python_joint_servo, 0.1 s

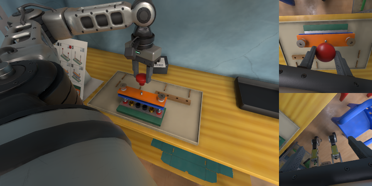R joints 114 31 -91 103 -67 97 -107, 393 -91 332, 0 0 -100, 0 -100 0, 110. L joints 93 87 -85 123 95 -97 -128, 327 366 219, 0 0 -100, -27 96 0, 46. Torso joints 415. Base. Head 53 45. Camera 89 65 511, 43 57 -70, 80 -60 0
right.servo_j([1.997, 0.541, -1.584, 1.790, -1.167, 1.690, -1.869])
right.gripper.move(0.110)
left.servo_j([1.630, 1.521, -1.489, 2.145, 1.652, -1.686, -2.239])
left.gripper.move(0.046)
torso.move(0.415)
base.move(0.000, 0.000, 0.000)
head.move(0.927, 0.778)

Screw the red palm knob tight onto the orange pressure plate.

left.servo_j([1.574, 1.531, -1.523, 2.154, 1.601, -1.612, -2.245])
left.gripper.move(0.038)
